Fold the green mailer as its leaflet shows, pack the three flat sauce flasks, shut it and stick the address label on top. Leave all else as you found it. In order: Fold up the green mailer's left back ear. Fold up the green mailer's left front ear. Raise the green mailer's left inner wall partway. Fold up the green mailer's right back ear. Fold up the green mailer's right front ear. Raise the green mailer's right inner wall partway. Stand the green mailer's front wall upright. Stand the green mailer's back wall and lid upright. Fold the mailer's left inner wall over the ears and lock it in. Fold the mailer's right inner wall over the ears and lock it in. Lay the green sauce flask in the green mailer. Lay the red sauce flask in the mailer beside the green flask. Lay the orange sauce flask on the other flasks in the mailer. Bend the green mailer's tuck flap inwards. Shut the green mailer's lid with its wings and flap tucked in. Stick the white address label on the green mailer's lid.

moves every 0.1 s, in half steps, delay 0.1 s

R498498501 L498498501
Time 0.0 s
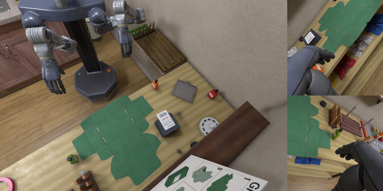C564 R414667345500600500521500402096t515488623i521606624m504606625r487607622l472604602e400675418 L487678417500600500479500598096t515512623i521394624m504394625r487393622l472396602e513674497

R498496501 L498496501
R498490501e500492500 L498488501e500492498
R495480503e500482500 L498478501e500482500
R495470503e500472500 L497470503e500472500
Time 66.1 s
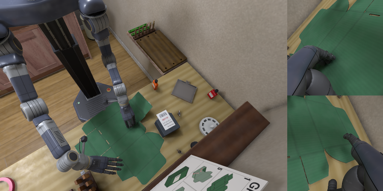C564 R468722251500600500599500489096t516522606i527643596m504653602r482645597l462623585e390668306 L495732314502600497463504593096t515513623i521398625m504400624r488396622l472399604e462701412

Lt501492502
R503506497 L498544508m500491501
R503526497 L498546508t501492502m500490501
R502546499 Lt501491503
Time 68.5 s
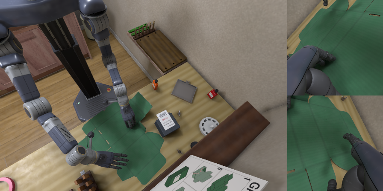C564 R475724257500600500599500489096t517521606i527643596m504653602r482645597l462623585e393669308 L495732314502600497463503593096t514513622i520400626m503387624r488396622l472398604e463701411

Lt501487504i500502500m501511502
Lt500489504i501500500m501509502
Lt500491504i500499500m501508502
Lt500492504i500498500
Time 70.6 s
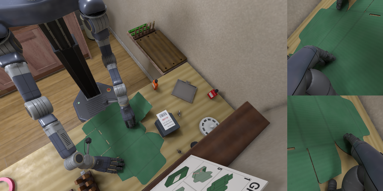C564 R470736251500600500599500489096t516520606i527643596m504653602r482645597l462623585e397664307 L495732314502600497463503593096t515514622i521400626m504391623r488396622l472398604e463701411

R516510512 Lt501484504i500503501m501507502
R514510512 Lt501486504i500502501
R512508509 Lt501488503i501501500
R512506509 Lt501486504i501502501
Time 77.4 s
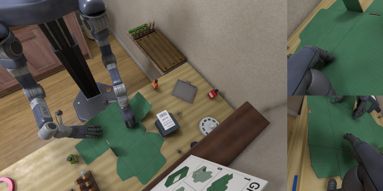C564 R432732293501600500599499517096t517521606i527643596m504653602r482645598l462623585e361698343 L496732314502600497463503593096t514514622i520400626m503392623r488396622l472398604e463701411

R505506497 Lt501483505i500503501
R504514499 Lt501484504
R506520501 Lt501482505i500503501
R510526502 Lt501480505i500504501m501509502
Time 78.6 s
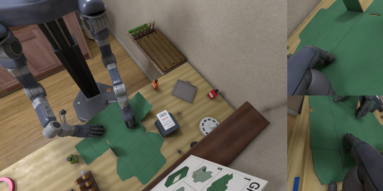C564 R434736295500600500599500517096t514517607i527643596m504653602r482645598l462623585e362698344 L495732314502600497463503593096t514515622i520400626m503392623r488396622l472398604e463701411

R509482504 Lt501480505
R511474507 Lt501481505
R516468510 Lt501482504i500504501
R519464513e497496489 Lt501484504i500503501m501508502
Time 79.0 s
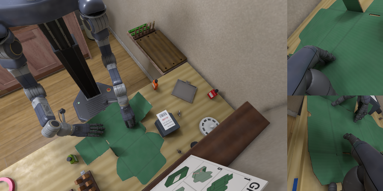C564 R435731295501600500599499517096t514517607i527643596m504653602r482645598l462623585e362698343 L495732314502600497463503593096t514514622i520400626m503391623r488396622l472398604e463701411

R523466516 Lt501487503i501501500m501507502
R522474518 Lt501486504i501502501
R519484513 Lt501482505i500504501m501509503
R513496507 Lt501483505i500503501
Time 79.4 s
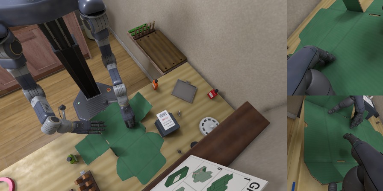C564 R438724298500600500599500517096t514517606i527643596m504653602r482645598l462623585e362697340 L495732314502600497463503593096t514514622i520400626m503391623r488396622l472398604e463701411

Lt501482504i500504501m501509502
Lt501485504i500503501m501508502
Lt501489504i501501500m501507502
R504498499 Lt501492504i501500500
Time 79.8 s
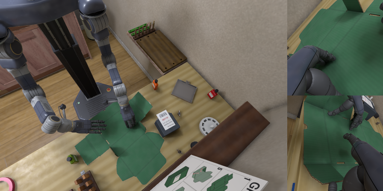C564 R438724298500600500599500517096t514518606i527643596m504653602r482645598l462623585e362697340 L495732314502600497463504593096t514513622i520400626m503391623r488396622l472398604e463701411

R498492493 Lt501493503i501499500m501506502
R488502481500500498500 L495552511t501493503
R481524467500500492500 Lt501491503
R481548469502500490500 Lt501486504i500501500m500507502
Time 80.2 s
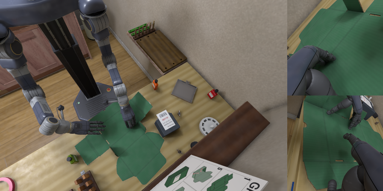C564 R436725295503600500598497517096t517521606i527643596m504653602r482645598l462623585e361697341 L496732314502600497463504593096t514515622i521400626m504392623r488396622l472398604e463701411

R485562478502500492500 Lt501482505i500504501m500508502
R501554494501502494500 Lt501484504i500503501
R521530513501500496500 Lt501486504i500502501m501507502
R532498522501500496500 Lt501488503i500501500
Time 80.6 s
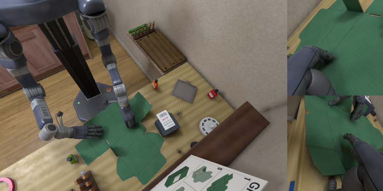C564 R435735294509600502598491517096t517521606i527643596m504653602r482645598l462623585e361698344 L495732314502600497463503593096t514514622i520400626m503392623r488396622l472398604e463701411

R531468524501500494500 Lt501486504i500502500
R533454525500506490500 Lt501481505i500504501m501509503
R538452528501514488500
R547464534501524486500 Li500502501
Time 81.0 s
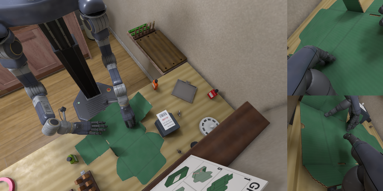C564 R442726299516599501598484512096t516521606i527643596m504653602r482645598l462623585e362699348 L496732314502600497463504593096t514514622i520401626m503392624r488396622l472398604e463701411

R555476538501530486500 Lt501484504i500501500m501507502
R556496539501534494500 Lt501486504i500501500
R556516539501536504500 L495554511t501488504i500501500m501507502
R550536533502536511500
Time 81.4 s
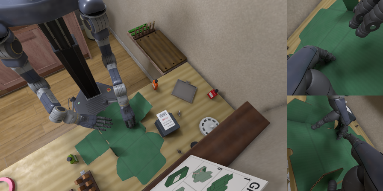C564 R454725308520598498597480487096t516520606i527643596m504653602r482645598l462623585e362701357 L496732314502600497463503593096t514514622i520400626m503392624r488396622l472398604e463701411

R541552525503532515500
R529552515503524513500 Lt501489503i501500500
R517540504502514509500 Lt501491503m501506502
R508524500
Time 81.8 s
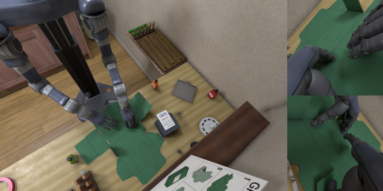C564 R459733312511599496594488469096t516520606i527643596m504653602r482645598l462623585e363700357 L496732314502600497463503593096t514514622i521399626m504392624r488396622l472398604e463700411

Lt501489503
R504518499 Lt501489503m500507502
Lt501488503i500502501
hold
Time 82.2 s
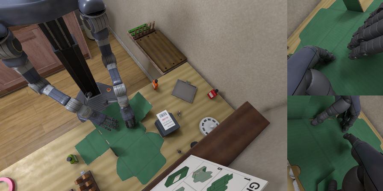C564 R459733312510599496594489469096t515521605i527643596m504653602r482645598l462623585e363700356 L495732314502600498462503593096t514514622i521399626m503391623r488396622l472398604e463700411

R499502496501494496500 Lt501489503i500501500
R494480492500486492500 Lt501491503m501506502
R480456479497476487500 Lt501492503i500499500
R463442466497468485500
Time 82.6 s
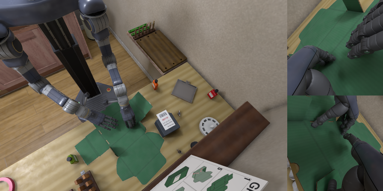C564 R457728311516599497596484479096t517522606i527643596m504653602r482645598l462623585e363701358 L496732314502600497463503593096t514515622i520401626m503392623r488396622l472398604e463701411

R449450455498468489500 Lt501486504i501500500m501506502
R443468445500474500500 Lt501482505i500503501m501508503
R442486432504500509500 Lt501481505i500504501
R447500423506534516500 Lt501481505
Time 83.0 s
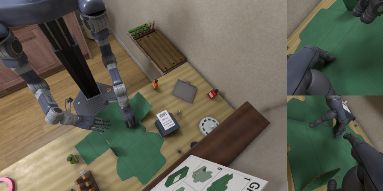C564 R444720299518598499598482493096t517521606i527643596m504653602r482645598l462623585e362700352 L496732314502600497463503593096t514514622i521400626m503392624r488396622l472398604e463701411

R450506420507554520500 Lt501483504
R450508420505558520500e495496480 Lt501486504i500502501m501508502
R457522430504550517500 Lt501489503i500501500m500507502
R469538443503540513500 Lt501487504
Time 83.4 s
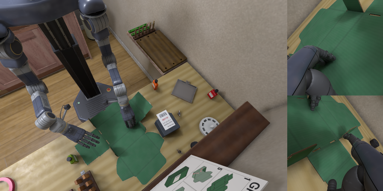C564 R432723283504600499589496454096t517521606i527643596m504653602r482645598l462623585e362699349 L496732314502600497463503593096t514514622i521400626m503392624r488396622l472398604e463700411

R483550467502524509500 Lt501482505i500503501m501508502
R497552487 Lt501480505i500504501m501509502
R503538497 Lm501508502
R504516499 Lt501484504i500503500
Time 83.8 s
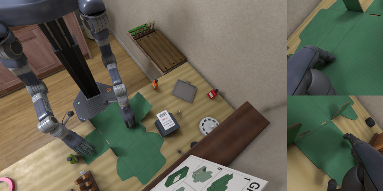C564 R429732279501600500584500445096t517521606i527643596m504653602r482645598l462623585e362700350 L495732314502600497463503593096t514514622i520400626m503392623r488396622l472398604e463701411

R504504499 Lt501487504i500502500m501507502
Lt501489503i501500500
Lm501506502
R505506497 Lt501489503
R505512497
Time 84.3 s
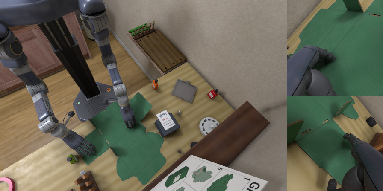C564 R429732279501600500584499445096t517521606i527643596m504653602r482645598l462623585e362700351 L496732314502600497463503593096t514515622i521399626m504392623r488396622l472398604e463700411

R507520496
R507528496
R510522492
R511512488 Lt501490503
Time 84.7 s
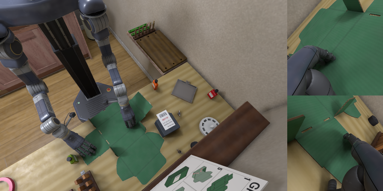C564 R430736279501600500584500445096t517521606i527643596m504653602r482645598l462623585e362700350 L496732314502600497463503593096t514515622i521399626m504392623r488396622l472398604e463700411

R514508485 Lt501492503i500499500
R516508483 Lm500506502
R514508487 Lt501490503i500501500
R511508488 Lt501487504i500502501m501507503
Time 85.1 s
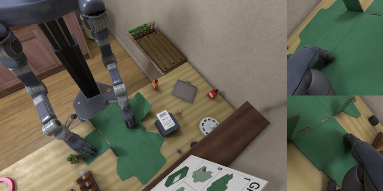C564 R432736276500600500584500445096t517520606i527643596m504653602r482645598l462623585e362699347 L496732314502600497463503593096t514514622i521399626m503391623r488396622l472398604e463700411

Lt501484504i500503501m501508502
R506506493 Lt501485504
R505502495 Lt501486504
R505496495498500501500 Lt501483504i500504501
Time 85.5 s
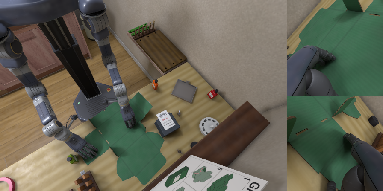C564 R433736276500600500584500445096t517518606i527643596m504653602r482645598l462623585e362699346 L495732314502600498463503593096t514514622i521399626m503391623r488396622l472398604e463700411

R507486496493500504500 Lt501481505i500505502m501509503
R509476498485500509500
R512468501478500515500 Lt501482504
R515462506471498520500 Lt501484504i500503501
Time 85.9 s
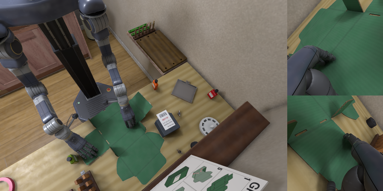C564 R433733276496600492584500445096t517517607i527643596m504653602r482645598l462623585e363699347 L495732314502600497463503593096t514513622i520400626m503391624r488396622l472398604e463701411

R518456509471494520500 Lt501487504i500502501m501508502
R523450514473492516500 Lt501483504i500503501m501508502
R529450517481492510500 Lt501480505i500505501m501509502
R532454520493492504500
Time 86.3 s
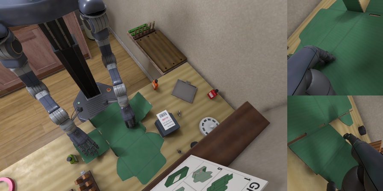C564 R436723278484595472586499449096t517517607i527643596m504653602r482645598l462623585e364699348 L496732314502600497463503593096t514514622i520400626m503392624r488396622l472398604e463700411

R531462518500494502500
R527472515500496502500 Lt501484504i500504501m501508502
R520484509 Lt501487504i500502501m501507502
R512494501500498500500 Lt501490503i500501500
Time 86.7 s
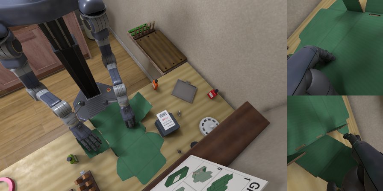C564 R440715282484594470588500452096t517517607i527643596m504653602r482645598l462623585e365698344 L495732314502600497462503593096t514514622i520399626m503391623r488396622l472398604e463700411

Lt501491503i501500500m501506502
hold
Lt501489503m501507502
R501500502 Lt501490503m501506502
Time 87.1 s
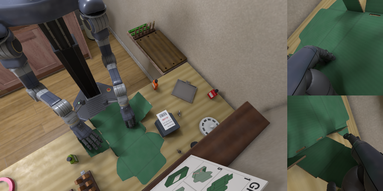C564 R440715282484594470588500452096t517517607i527643596m504653602r482645598l462623585e365698344 L496732314502600497462503593096t514514622i521399626m504392623r488396622l472398604e463700411

R496500509499500498500
R484512506496500493500 Lt501488503i500501500
R469530499495500488500 Lm500506502
R465552485493500486500
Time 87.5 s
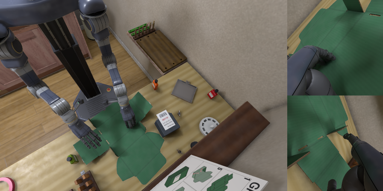C564 R436718283489594467588494453096t517521606i527643596m504653602r482645598l462623585e363700354 L496732314502600497463503593096t514515622i521399625m504392623r488396622l472398604e463700411

R469568474493500486500 Lt501490503
R479574468494500490500 Lt501491503i500500501
R491570469494500492500 Lt501492503m501505502
R509538471496498493500 Li500499500
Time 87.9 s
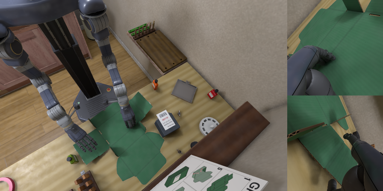C564 R431732278498593463587483453096t517521606i527643596m504653602r482645598l462623585e362701366 L496732314502600497463503593096t514515622i521399626m503392623r488396622l472398604e463700411

R521492474496494491500 Lt501490503i501500500m501506502
R522452485499482485500 Lt501485504i500502500m501507502
R519430498505468479500 Lt501482504i500504501m501508502
R518418509514456477500 Lt501483504
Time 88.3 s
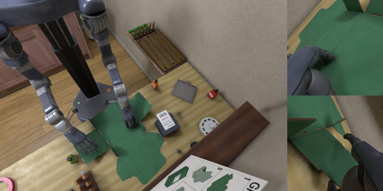C564 R435724275513592463590473465096t517521606i527643596m504653602r482645598l462623585e362701361 L496732314502600497463503593096t514515622i521399625m503392623r488396622l472398604e463700411

R523416516520448476500 Lt501485504i500503501m501507502
R533422527525446481500e484486405 Lt501487504i500502501
R541432535526446488500 Lt501489503i500501500m501506502
R547446542524448496500 Lt501488504m501507503
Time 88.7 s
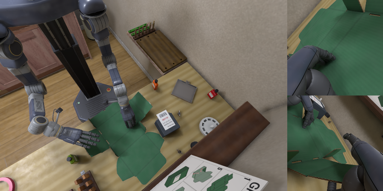C564 R442707281536592488593463496096t517521607i527643596m504653602r482645598l462623585e360698343 L496732314502600497463503593096t514515622i521399626m503392623r488396622l472398604e463701411

R556460551519452498500 Lt501485505i500503501
R556474549512466501500 Lt501482505i500503501m501508503
R549486543506482501500
R539494532504492501500 Lt501485504i500502500m501507502
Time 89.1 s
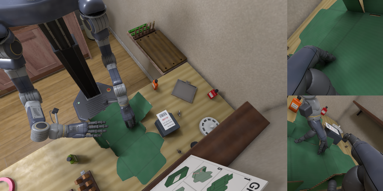C564 R453700293537593506591462517096t516521607i527643596m504653602r482645598l462623585e362694331 L496732314502600497463504593096t514514622i520400626m503392624r488396622l472398604e463701411

R530498522502496500500 Lt501488504i500501500m501507502
R518500511 Lt501490503i501500500m501506502
Lt501486504i500501500m501507502
Lt501482505i500503501m501508502
